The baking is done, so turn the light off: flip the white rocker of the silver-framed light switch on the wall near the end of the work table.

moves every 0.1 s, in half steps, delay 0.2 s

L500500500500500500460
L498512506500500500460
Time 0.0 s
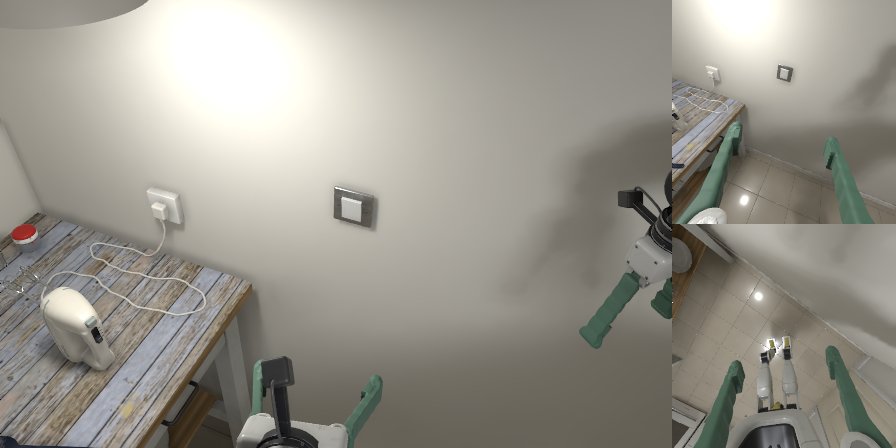C541 R611654371500600500592500539124e686558362 L500643340514550586599498485124e458639217

L495532515503502499460
L491554529504504499500
L485572539506506500460
L485580552509508499460
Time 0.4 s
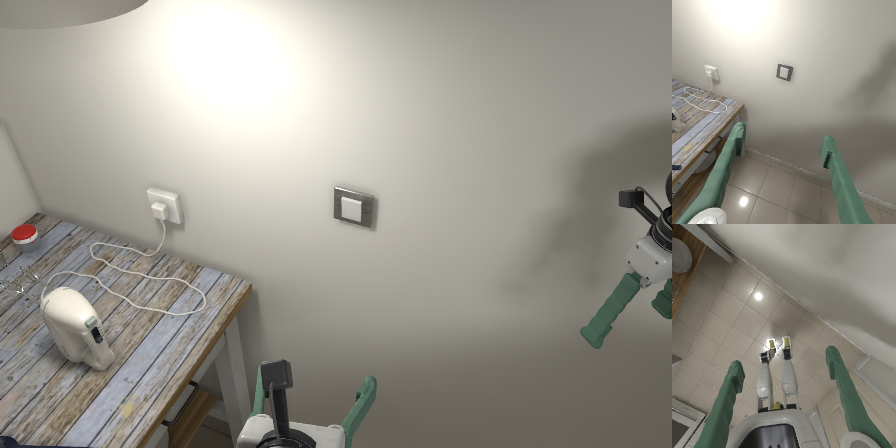C541 R611654370500600500592500539124e686558362 L499647342515549586599497484108e458642218

L486582565509508499460
L489576574509506499460e508568534
L492564579509504499460e509570551
L493556586509504499460e512574569
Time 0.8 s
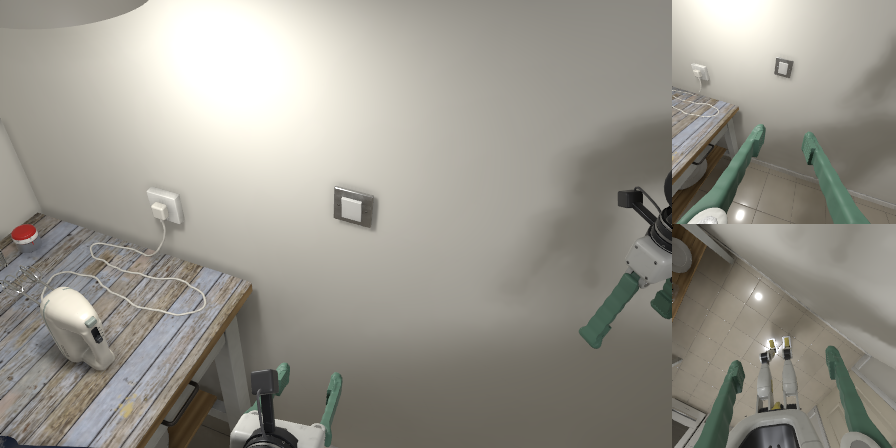C541 R611654370500600500592500539124e686558362 L496664354521544587597498478051e460659221

L494546597508504501471e514572586
L501540603506504500500e516568600
L505526609506504500500e520556607
L509520610504504499500e524544610
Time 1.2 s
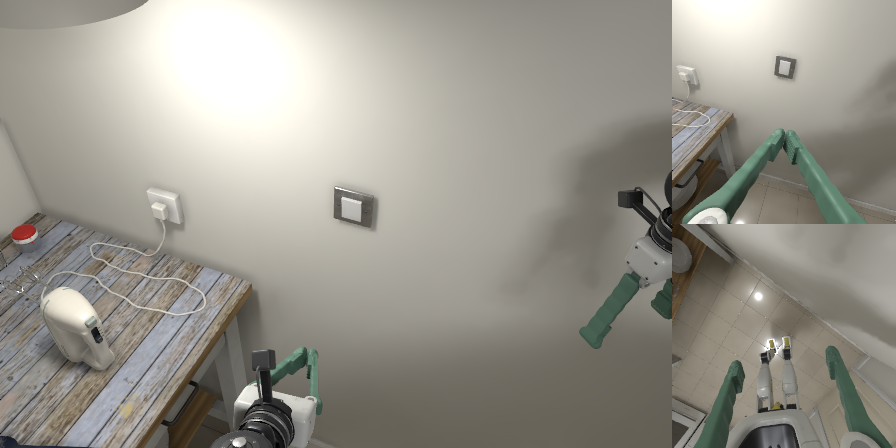C541 R611654370500600500592500539124e686558362 L495676373525539589597498474000e462674235

L513510611504502499500
L515506612504502501500
L517500612
L517496612502500501500
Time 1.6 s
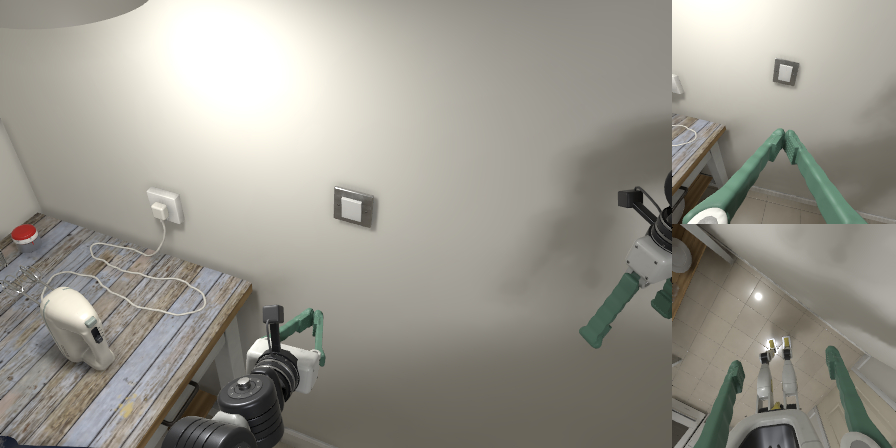C541 R611654371500600500592500539124e686558362 L497680396528536589596498471000e467684258

L519494611
L522492610503500499500
L524488610
L523488606502498501500
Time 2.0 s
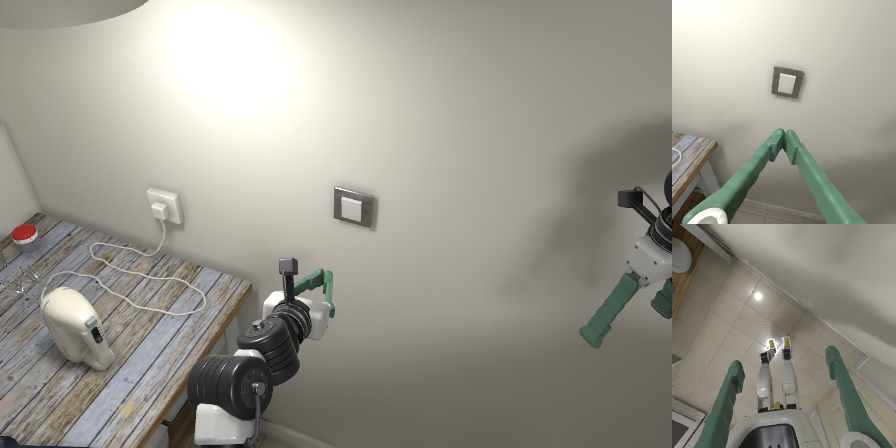C541 R611654371500600500592500539124e686558362 L501680420529535589595499469000e473684281

L521486597
L519488586
L517488573
L513490557e532478550
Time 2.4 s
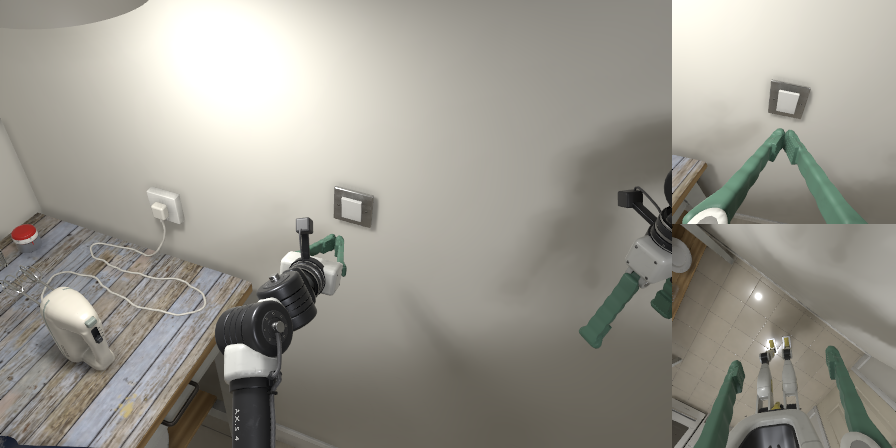C541 R611654371500600500592500539124e686558362 L507678444529535589595499469000e483677304

L508490540e526484536
L504494527
hold
L501500503
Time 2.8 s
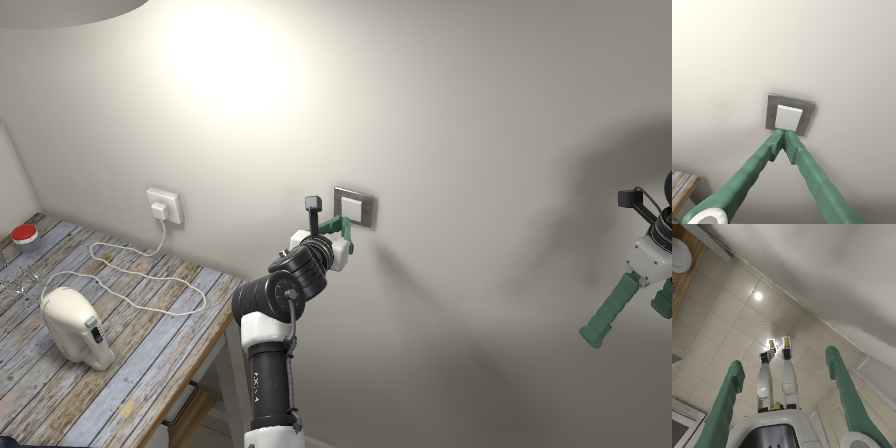C541 R611654371500600500592500539124e686558362 L509677453529534589595499469000e488673312

hold
hold
L506500514
L512500529
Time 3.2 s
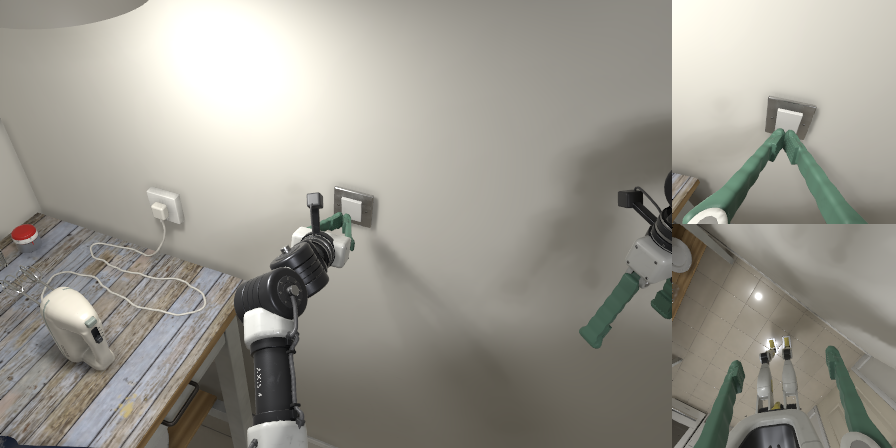C541 R611654371500600500592500539124e686558362 L510677454529534589595499470000e489672313

L516498536
L514498534
L512500529
L509500524
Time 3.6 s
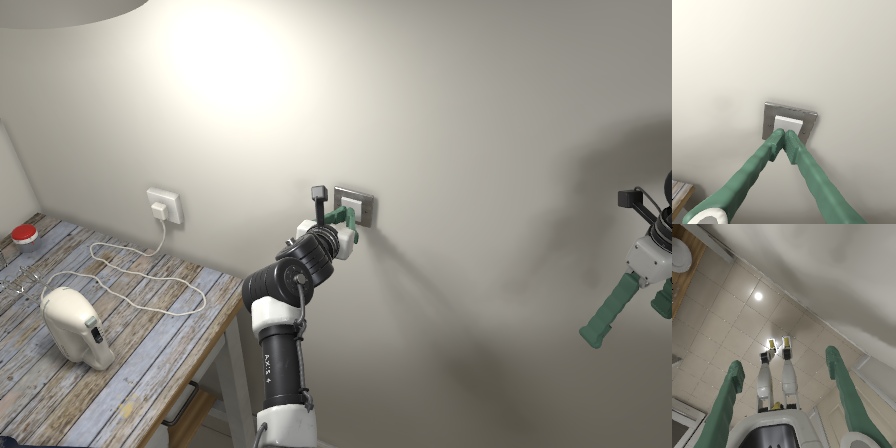C541 R611654371500600500592500539124e686558362 L512677459529534589595499470000e492670317

L506500514
hold
hold
hold
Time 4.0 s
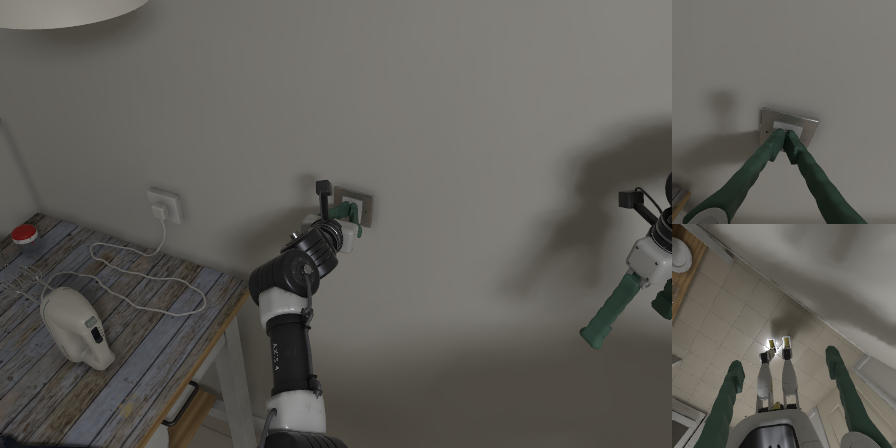C541 R611654370500600500592500539124e686558362 L513677463529534589595499470000e495667321

L499500502
L496498492500502500540
L490498478500502500540
L486496466500502500540
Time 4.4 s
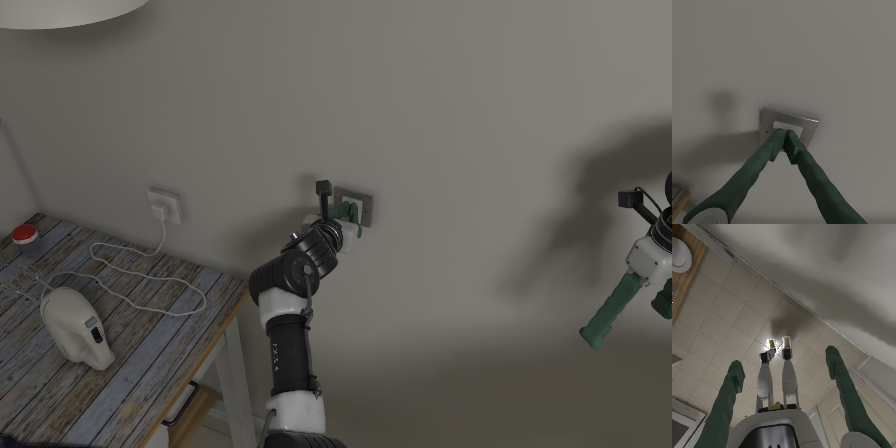C541 R611654370500600500592500539124e686558362 L513677462529534589595499469000e495667320

L483494455500502500540
L480490452501504503540
L480488452499506502540
L481486454500506500540
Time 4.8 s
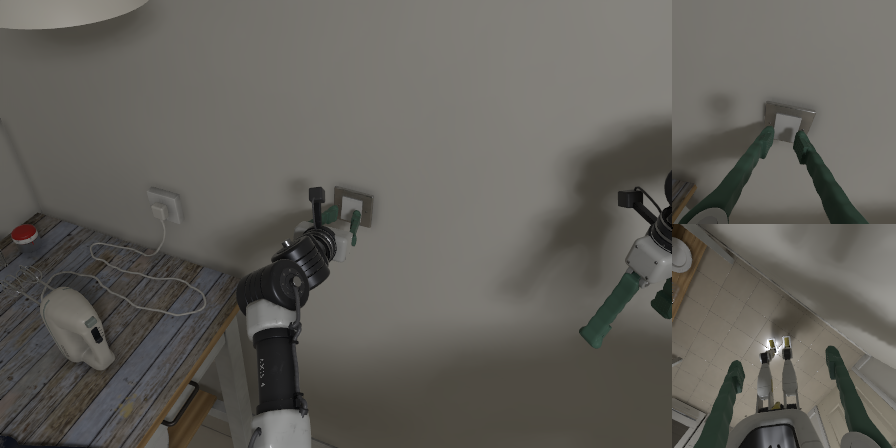C541 R611654370500600500592500539124e686558362 L509675453530534589595500468045e489671313

L484484459500506500540
L484486464499506502540
L488486473499506502535
L492490480500504500500
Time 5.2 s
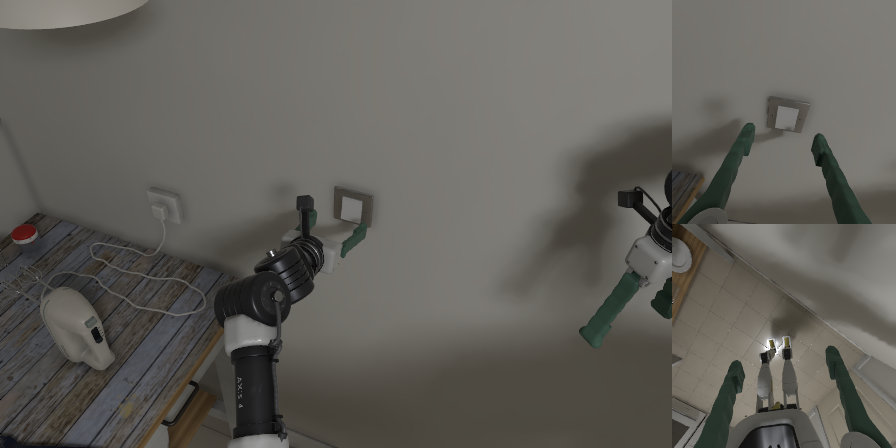C541 R611654371500600500592500539124e686558362 L506673446533534588594501465096e484671308

hold
hold
L502502501
hold
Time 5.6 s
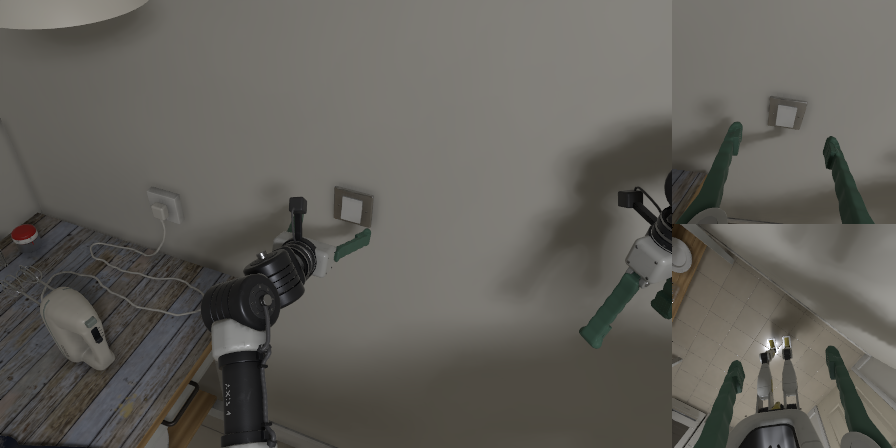C541 R611654371500600500592500539124e686558362 L505671442535534587593501463124e481671305

hold
hold
L500500500
hold
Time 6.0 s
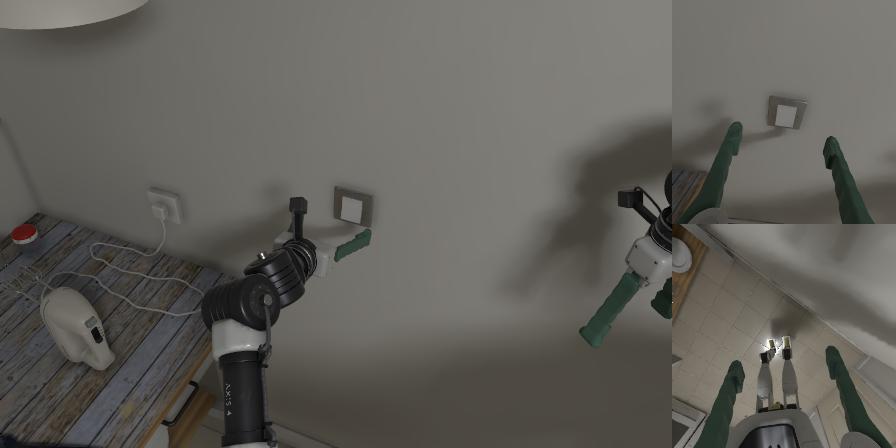C541 R611654370500600500592500539124e686558362 L505671442535534587593501463124e481671305

hold
hold
hold
hold
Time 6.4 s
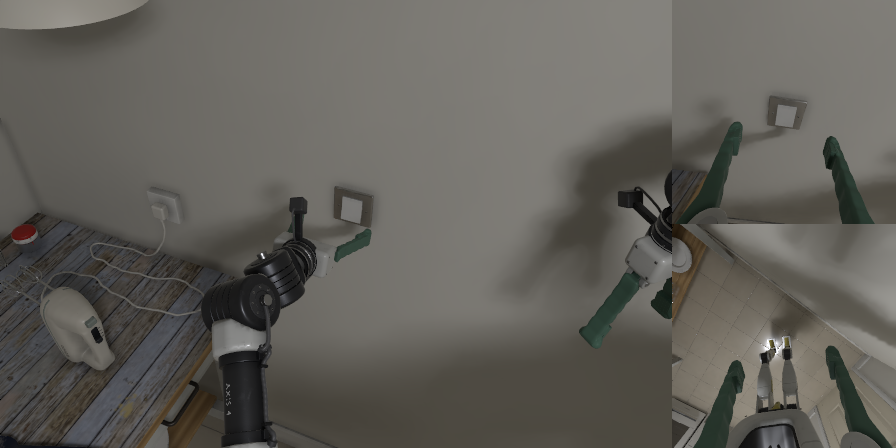C541 R611654371500600500592500539124e686558362 L505671442535535587593501463124e481671305

done
